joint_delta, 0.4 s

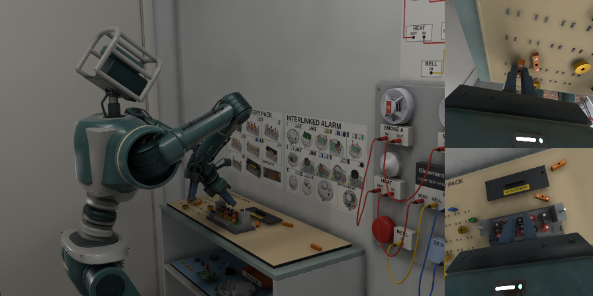R joints 113 0 -129 114 -123 64 -52, 442 6 96, 62 0 -78, 0 -100 0, 18. L joints 99 52 -122 90 -77 76 30, 438 323 42, -24 2 -97, -7 -100 -1, 11. Torso joints 396. Base. Camera -473 -1561 646, 48 85 -19, 87 -50 -3

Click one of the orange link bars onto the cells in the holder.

R492619529427644433449507 L557444544551552555609489 T501 B500500500
